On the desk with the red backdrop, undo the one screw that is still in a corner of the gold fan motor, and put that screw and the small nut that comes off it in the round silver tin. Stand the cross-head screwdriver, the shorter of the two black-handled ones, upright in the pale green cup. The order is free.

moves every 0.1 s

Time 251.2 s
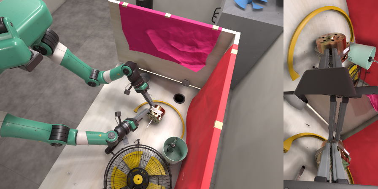C559 R504722357570519569558429460003e402694312 L512722362551571450556429457006e428705399

R497490504
R502484500
R507485496
R510489493
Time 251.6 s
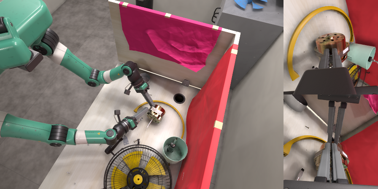C559 R504719357570519569558429460003e401696313 L512722362551570450556429457006e428705399

R510497492
R507505493
R502510497
R497512501
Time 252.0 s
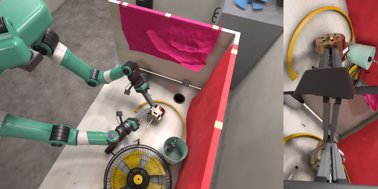C559 R506719355570519569558429460003e404692312 L512722362551570450556429457006e428705399

R493512504
R491513506
R489508508
R489501509
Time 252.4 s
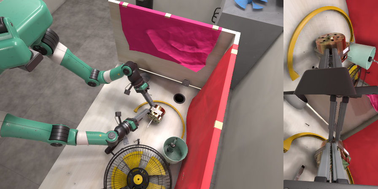C559 R504722357570519569558429460003e402694312 L512722362551570450556429457006e428705399

R491497508
hold
hold
hold
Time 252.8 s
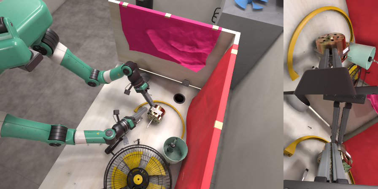C559 R502722359570519569558429460003e399697313 L512722362551570450556429457006e428705399

hold
hold
R501498499499500501511
R503497498499501501500
R505493496498502502500
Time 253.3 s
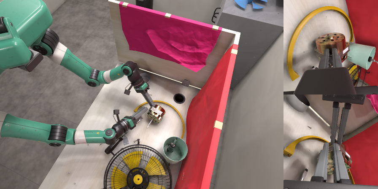C559 R502721358570520568559429460013e399697313 L512722362551570450556429457006e428705399

R506492494497503502500
R506491493497503502500
R505493494
R504495496498502501500
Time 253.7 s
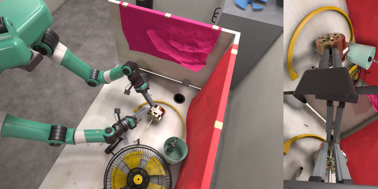C559 R504719357572523566559429461014e399697313 L512722362551570450556429457006e428705399

hold
R501499499
R501501499500500500500
R502503499
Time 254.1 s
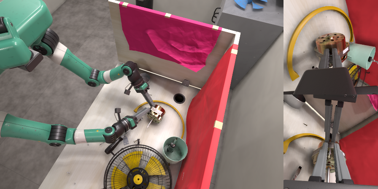C559 R504718356572524565559429461014e399697313 L512722362551570450556429457006e428705399

R503504498
R504505497
R504505497
R504504497
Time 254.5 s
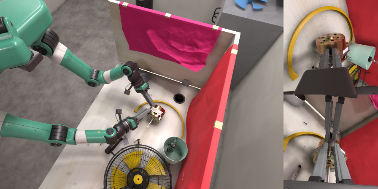C559 R505720356572524565559429461014e401696313 L512722362551570450556429457006e428705399

R503503498
hold
R501501499
hold
hold
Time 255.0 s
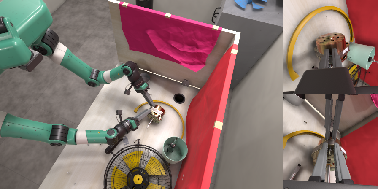C559 R506720355572524565559429461014e402695312 L512722362551570450556429457006e428705399

hold
R500500500500500500486
hold
hold
hold
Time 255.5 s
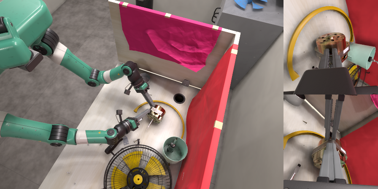C559 R506720355572524565559429461000e401695312 L512722362551570450556429457006e428705399

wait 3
R500501498
R499501496
R497501494
R495501492
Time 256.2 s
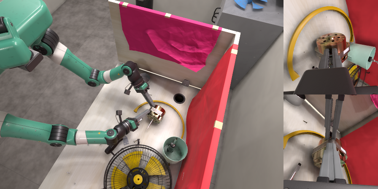C559 R505720354572524565559429461000e401695312 L512722362551570450556429457006e428705399

R494501490 L500499500
R494500490 L499498502
R494500490 L498496503
R495500491 L496493506
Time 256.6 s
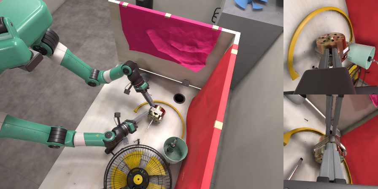C559 R503720351572524565559429461000e399697311 L512722362551570450556429457006e428705399

R496500493 L496489509
R497500496 L495484513
L495478516
R499498500 L496477517
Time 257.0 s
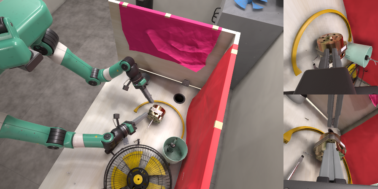C559 R503720350572524565559429461000e398698310 L510717366551570450556429457006e428705401

R497496501 L497480515
R494491504 L498486510
R490485506
R487481508
